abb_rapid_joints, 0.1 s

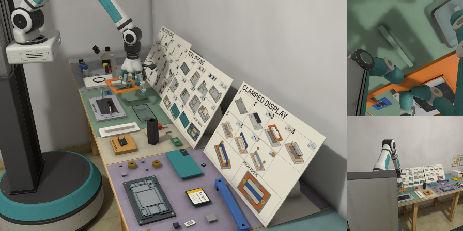R joints 22 38 107 4 39 143, 522 -175 81, -5 7 -100, -98 -21 4, 16, tips 0 -17 131, 89 -29 145, 9 13 131, -8 14 131, -90 -29 145. Torso joints 680. Base. Camera 463 -1791 747, 14 88 -46, 99 -16 -1
MoveAbsJ [22.1,37.9,107.3,3.9,39.0,142.5], vmax, fine, tool0;
g_MoveTo 16.3;
Set_thumb [0.0,-16.6,130.8];
Set_index [89.2,-28.6,144.9];
Set_middle [9.0,13.4,130.8];
Set_ring [-7.9,13.6,130.9];
Set_little [-89.7,-29.2,145.1];
Set_torso [680.2];
Set_base [0.0,0.0,0.0];

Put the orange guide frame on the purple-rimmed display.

MoveAbsJ [27.6,37.2,108.7,4.7,40.4,137.0], vmax, fine, tool0;
g_MoveTo 1.3;
Set_thumb [0.0,-1.4,118.8];
Set_index [89.6,-28.7,145.1];
Set_middle [5.8,-1.5,120.8];
Set_ring [-4.9,-0.4,120.9];
Set_little [-89.3,-28.9,145.3];
Set_base [0.1,-0.1,0.0];
